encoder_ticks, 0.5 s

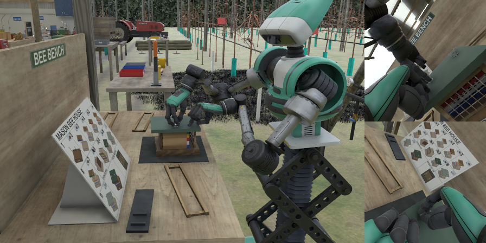R joints 57 28 -48 112 46 -87 26, 487 -17 137, 0 -1 -100, 83 56 0, 0, tips 12 40 124, 23 47 123, 7 61 126, -10 43 56, -22 42 51. L joints 43 15 -77 124 -39 -105 59, 428 -21 126, 63 22 -74, -77 5 -64, 0, tips 21 -44 80, 17 -51 125, 6 -44 75, -10 -40 66, -23 -38 60. Torso joints 272. Base. Camera 524 1255 547, -4 -95 -30, -100 4 0
2700,2362,1506,3324,2566,1053,2342,0,12,40,124,23,47,123,7,61,126,-10,43,56,-22,42,51,2541,2220,1174,3455,1608,852,2715,0,21,-44,80,17,-51,125,6,-44,75,-10,-40,66,-23,-38,60,272,0,0,2048

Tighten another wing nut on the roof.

2702,2343,1492,3327,2505,1017,2432,0,21,74,106,21,42,120,5,37,112,-10,43,56,-21,41,52,2538,2223,1174,3447,1615,857,2719,0,22,-44,80,18,-46,124,6,-44,75,-10,-40,66,-22,-38,59,272,0,0,2048
